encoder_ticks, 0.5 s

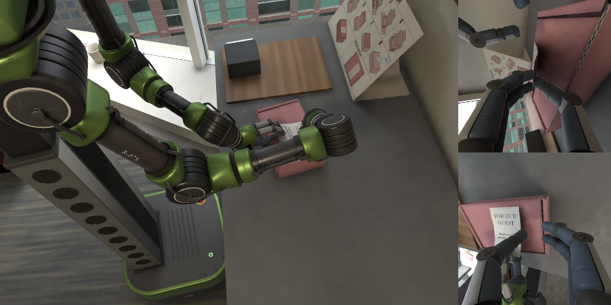R joints 1 15 87 54 -100 97, 552 -113 927, -1 22 -97, 4 -97 -22, 23, tips 0 -20 146, 12 20 146, -12 19 146. L joints -53 -3 95 -27 -78 65, 483 -34 903, 93 16 -34, -33 -6 -94, 0, tips 0 6 145, 12 -7 146, -12 -6 146. Torso joints 708. Base. Camera 305 -640 1789, 2 55 -84, 97 -21 -11
2063,2218,3036,2662,909,3153,23,0,-20,146,12,20,146,-12,19,146,1447,2012,3126,1735,1160,2792,0,0,6,145,12,-7,146,-12,-6,146,708,0,0,2048

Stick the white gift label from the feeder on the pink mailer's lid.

2050,2223,3030,2653,917,3159,22,0,-20,145,12,20,146,-12,19,146,1496,2037,3151,1871,1063,2710,0,0,-2,142,12,4,140,-12,5,141,708,0,0,2048
